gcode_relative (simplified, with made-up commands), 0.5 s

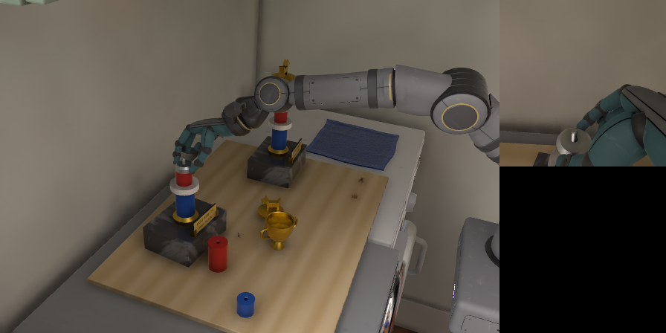R 706 194 195, 22 60 -77, 94 -34 0, 20, tips 13 17 104, 12 61 105, 5 37 57. Base. Camera 281 936 702, 31 -80 -52, -92 -39 4

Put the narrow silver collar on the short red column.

G91 G1 X0.1 Y-0.1 Z-1.6 A0.0 B0.0 C0.0 S25.3
M100 (thumb) 0.2 -8.0 0.8
M100 (index) -0.5 7.9 0.8
